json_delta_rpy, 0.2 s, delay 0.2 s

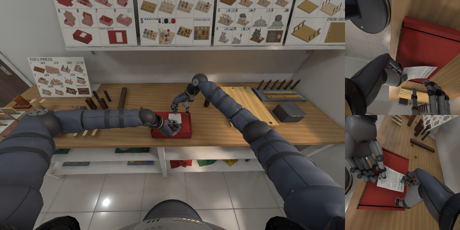R 609 -49 963, -10 -14 -99, 32 93 -16, 50, tips 15 14 124, 21 79 125, 4 79 125, -12 80 121, -28 82 109. L 538 -13 947, 66 -68 -31, 42 -1 91, 0, tips 16 -40 124, 22 -50 126, 3 -51 125, -13 -47 121, -28 -49 109. Base. Head 0 48. Camera 130 1 1471, 67 0 -74, 0 -100 0

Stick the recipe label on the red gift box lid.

{"right": {"position": {"x": 0.4, "y": -0.1, "z": -9.5}}}
